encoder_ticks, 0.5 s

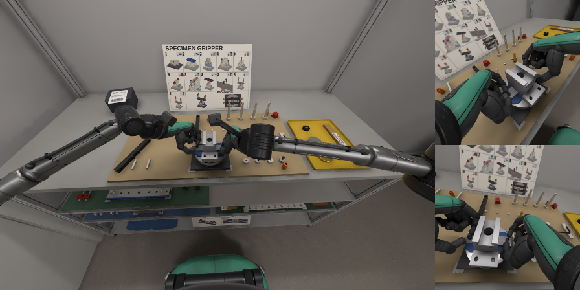R joints 75 48 -82 128 30 -74 110, 477 -40 72, 14 42 -90, 95 -30 0, 4, tips 18 33 106, 18 61 108, 6 43 68, -9 40 59, -22 39 54. L joints 55 51 -55 115 69 -55 37, 477 49 73, -20 -41 -89, -90 43 0, 4, tips 18 -33 106, 19 -60 108, 7 -43 70, -9 -40 63, -22 -40 56. Torso joints 228. Base. Head -3 40. Camera 148 -4 456, 67 -4 -75, -5 -100 1
2897,2598,1110,3502,2386,1206,3304,4,18,33,106,18,61,108,6,43,68,-9,40,59,-22,39,54,2675,2624,1423,3353,2828,1420,2464,4,18,-33,106,19,-60,108,7,-43,70,-9,-40,63,-22,-40,56,228,0,0,2048,2014,2501

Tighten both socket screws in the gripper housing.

3013,2673,1040,3331,2968,1594,2475,5,17,33,106,19,62,108,6,43,74,-9,40,66,-22,39,59,2606,2529,1400,3512,2291,1104,3153,4,18,-32,106,18,-61,108,7,-44,73,-9,-40,66,-21,-39,59,227,0,0,2048,2014,2501
